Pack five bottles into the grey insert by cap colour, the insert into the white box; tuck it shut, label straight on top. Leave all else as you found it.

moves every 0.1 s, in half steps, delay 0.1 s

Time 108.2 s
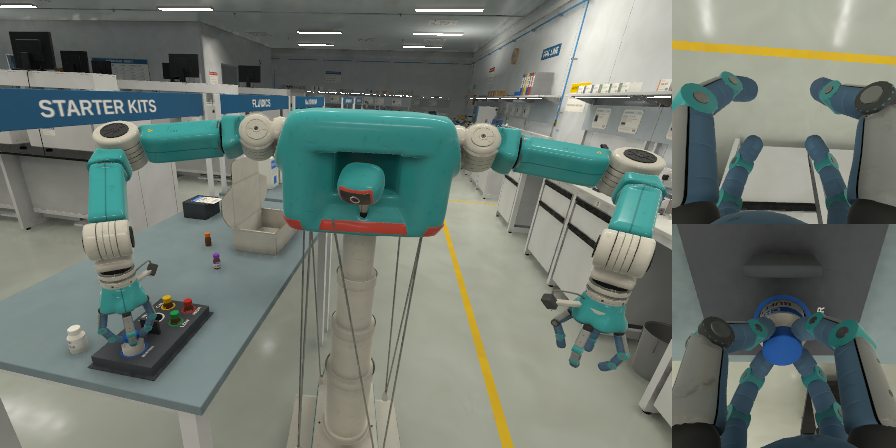C521 R396620389500600500558500418022t500482623i517500623m500518623r481500623e373533449 L619609373500600501440500580054t500534623i534500623m500466623r467500623e660533428

R500494503t500498500i503500500m500502500r498500500
R500490500t500497499i503500499m500503499r497500499
R500480500t500493499i508500499m500508499r493500499
R494468502t500487500i514500500m500514500r487500500
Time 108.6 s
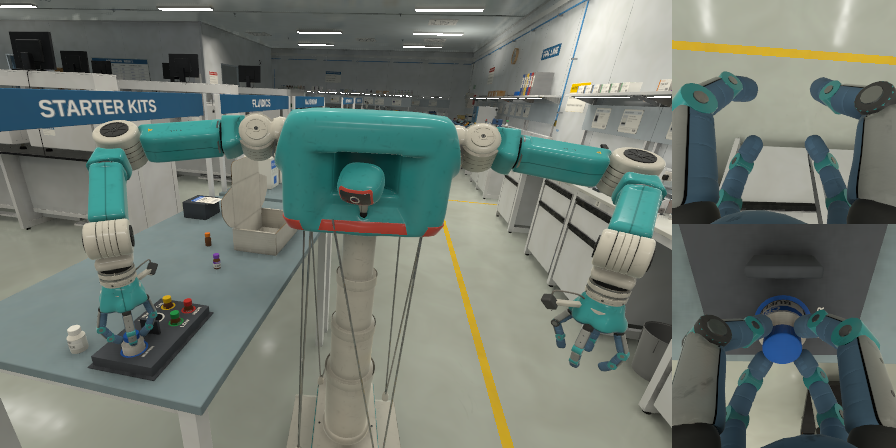C521 R396619389500600500558500418028t500479623i519500623m500520624r478500623e373533449 L619609373500600501440500580054t500534623i534500623m500466623r467500623e660533428

R481454504m500512500r490500501
R459452508
R434462512t500498500
R415472513
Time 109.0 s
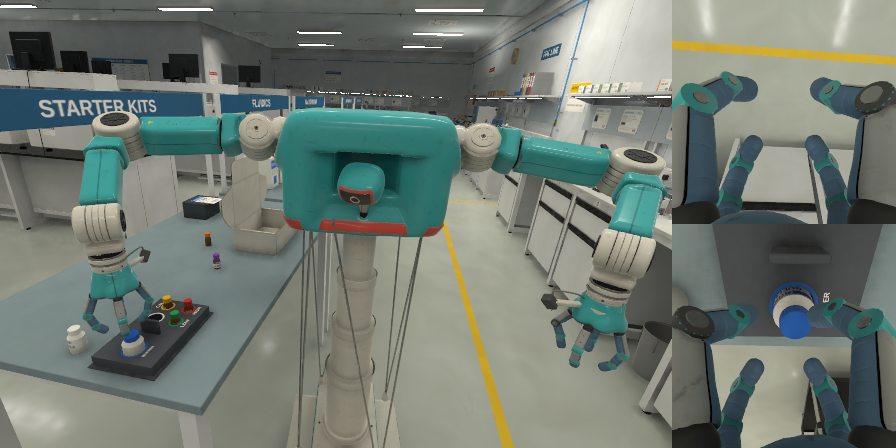C521 R392611390500600500558500418052t500467623i532500623m500532623r467500623e372527452 L619609373500600501440500580054t500534623i534500623m500466623r467500623e660533428

R408478513
R411480514
R422482513
R437484509
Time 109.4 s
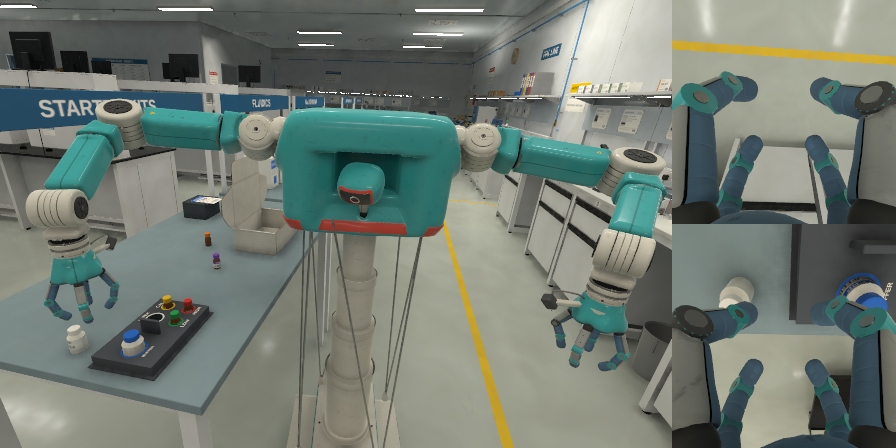C521 R373606392500600500558500418054t500466623i533500623m500534623r467500623e371521457 L619609373500600501440500580054t500534623i534500623m500466623r467500623e660533428

R459490508
R476494505498500501500
R491496502
R498496501
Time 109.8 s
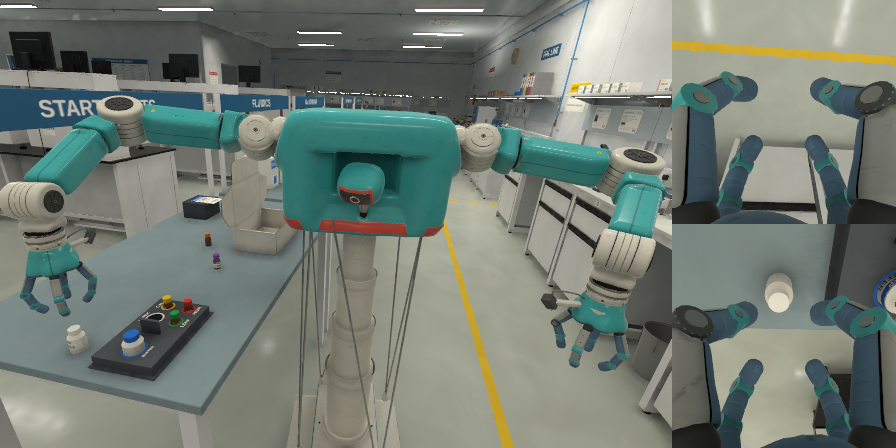C521 R363604394500600500558500418054t500466623i533500623m500534623r467500623e371520459 L619609373500600501440500580054t500534623i534500623m500466623r467500623e660533428

hold
hold
R500510503t500505500i495500500m500495500r505500500
R499526506
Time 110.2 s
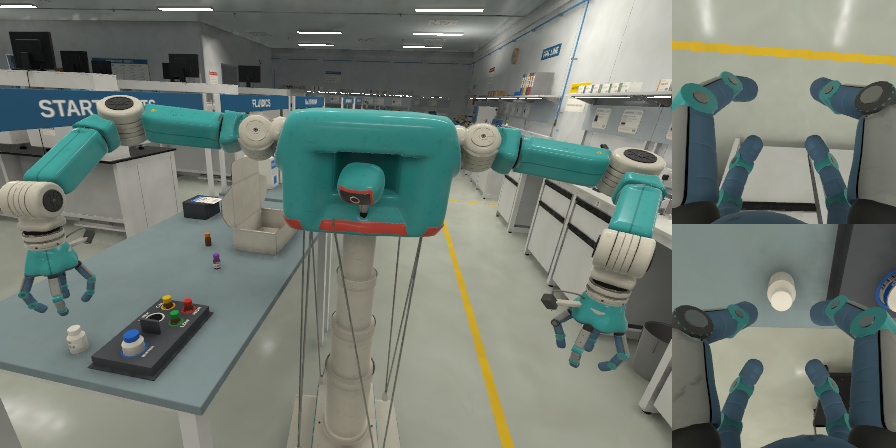C521 R363604394499600500558500418054t500467623i533500623m500534623r467500623e371519459 L619609373500600501440500580054t500534623i534500623m500466623r467500623e660533428

R499542508t500502500i498500500m500498500r502500500
R499552508t500504499i493500498m500494498r506500498
R499552506t500501500i499500500m500499500r501500500
R500544503t500504499i494500499m500494499r506500499
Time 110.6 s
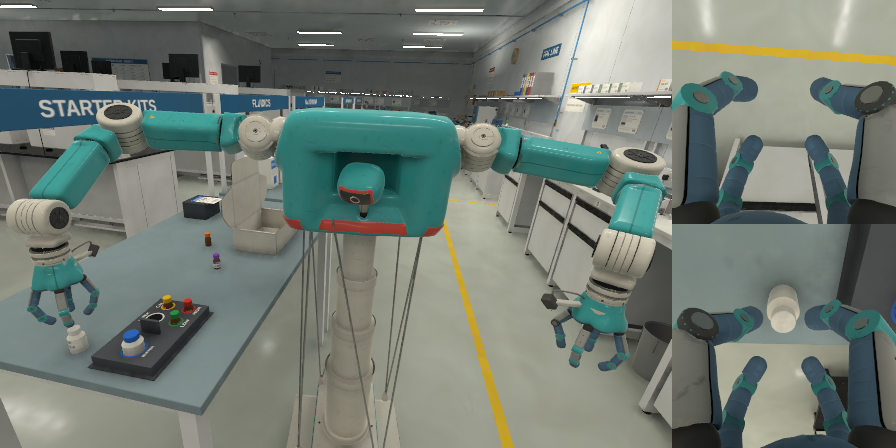C521 R362614395500600500558500418043t500472623i527500623m500528622r472500622e371524458 L619609373500600501440500580054t500534623i534500623m500466623r467500623e660533428

R501534502t500500501i501500501m500500501r499500501e500520487
R501526502e502512489
R500512500
R498502501t500499500
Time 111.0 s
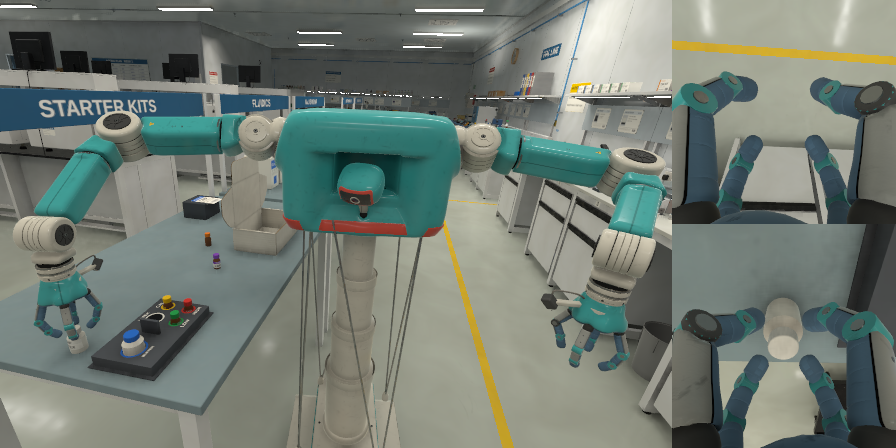C521 R363621395500600500558500418041t500472623i527500623m500527623r473500623e371529456 L619609373500600501440500580054t500534623i534500623m500466623r467500623e660533428

Ri501500500m500501500
hold
Rt500505500i495500500m500496500r505500500
Rm500495500
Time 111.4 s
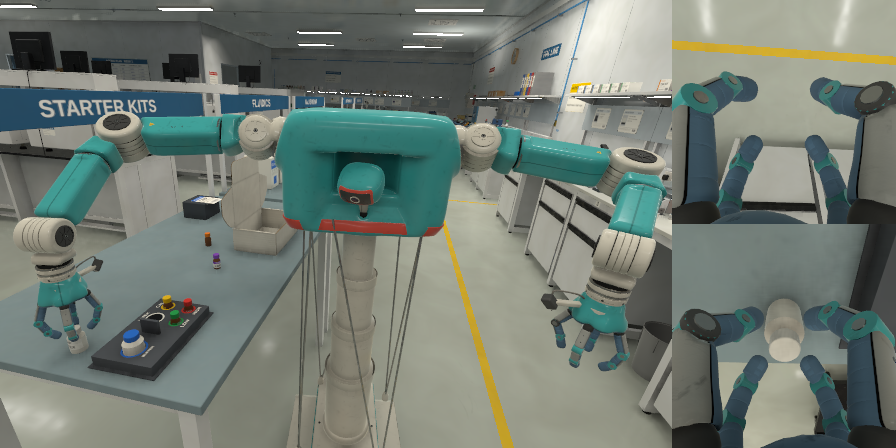C521 R362622395500600500558500418043t500472623i528500623m500528623r472500623e371529456 L619609373500600501440500580054t500534623i534500623m500466623r467500623e660533428

Rt500506500i494500500m500495500r506500500
Rt500506500i494500500m500495500r506500500
Rt500506500i494500500m500495500r506500500
Rt500506500i494500500m500495500r506500500
